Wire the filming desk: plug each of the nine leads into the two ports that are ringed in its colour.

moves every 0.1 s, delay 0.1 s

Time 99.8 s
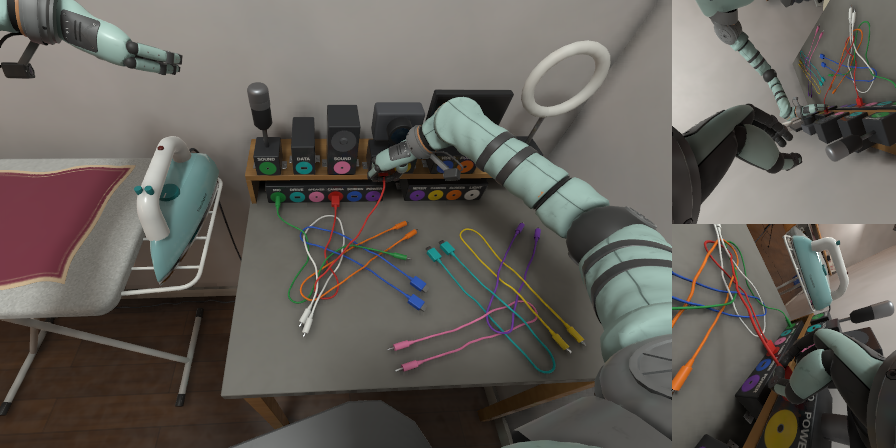C551 R534623383497596529400500492000t517532590i516546592m505538553e595581313 L445555369545553571416500554020t513477605i518445605m504444605e409550284 E481546

hold
hold
R501500503
R501500501
R500500498
R500499496
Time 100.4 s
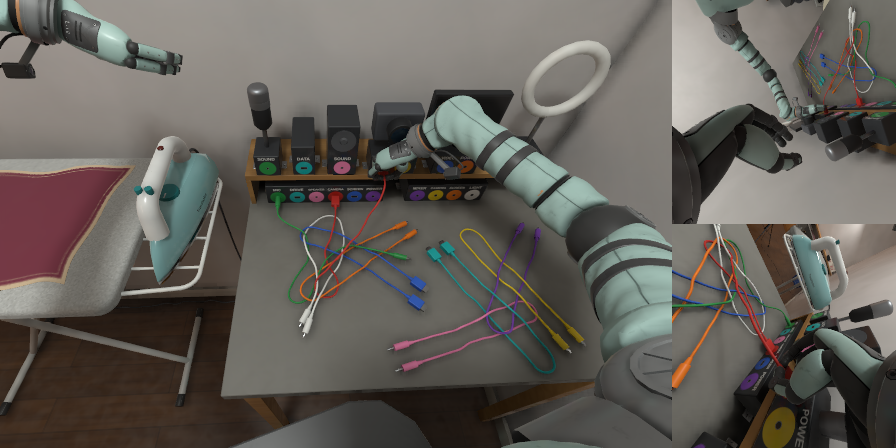C552 R534623382497596529400500492000t516532590i516546592m505538553e596581312 L445555369545553571416500554020t513477605i518445605m504444605e409550283 E481546

hold
R500499497
hold
hold
hold
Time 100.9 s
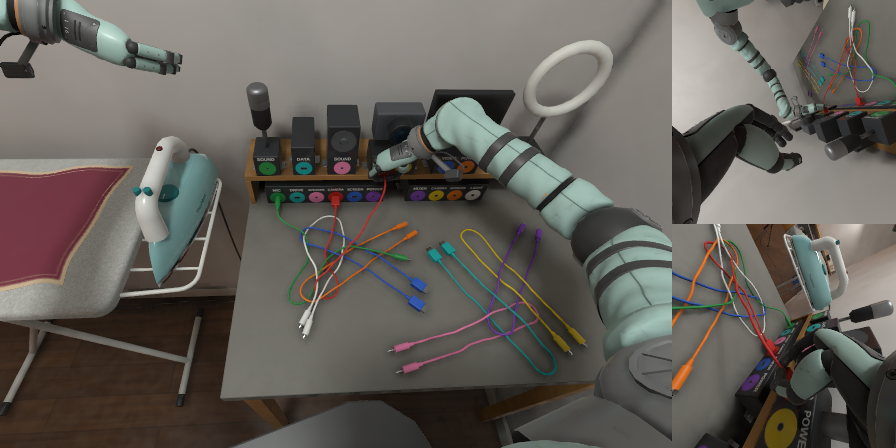C552 R535623381497596529400499492000t515532591i516546592m505538553e597581310 L445555369545554571416500554020t513477605i518445605m504444605e408550282 E481546

Rt500502498i500498498m500499502
R500498499t500497499i499504499m500500505
Rt500493501i499509500m500499508
Rt500492501i499509500
Ri499506500
Rt500498500i500502500m500500502
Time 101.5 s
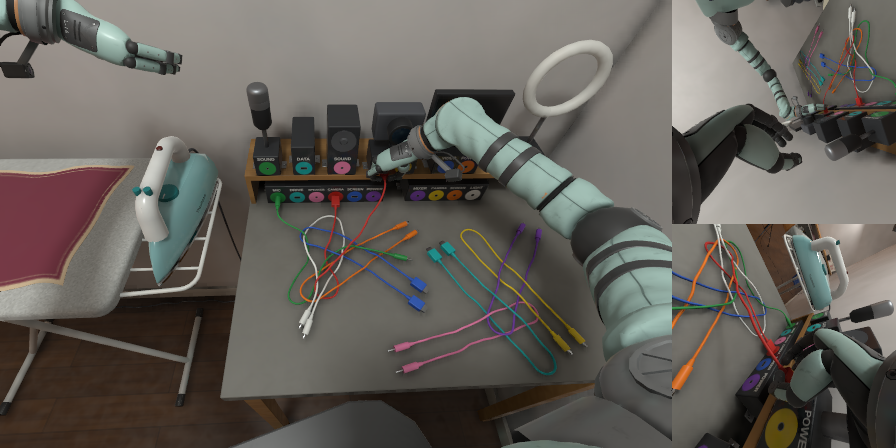C552 R535623381497596529400500492008t515525591i515554592m505537561e597581311 L445555369545554571416500554020t513477605i518445605m504444605e408550282 E481546

hold
R500497498
R500493497
R500488496
R499481492500502500500
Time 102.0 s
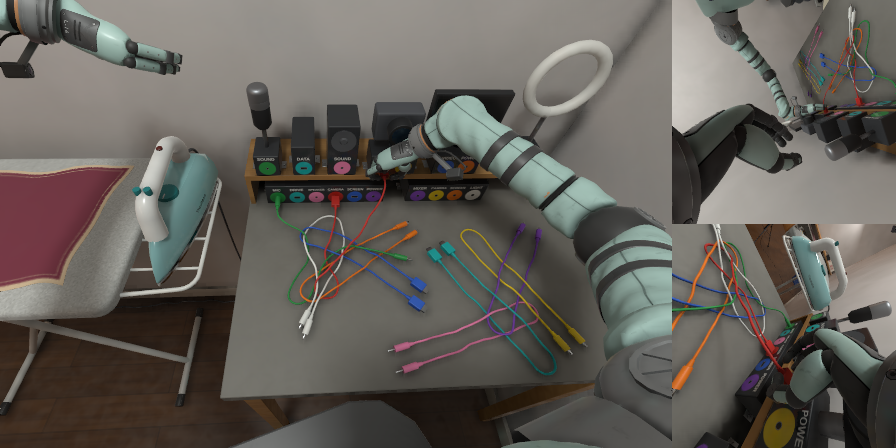C552 R535620380497596529400500492009t515524591i515555592m505537562e598580310 L445555369545554571416500554020t513477605i518445605m504444605e408550282 E481546

R500477489500505500500
R501482486501511500500
R501489485502517501500
R502494485503523501500
R502497485503527500500e513501488
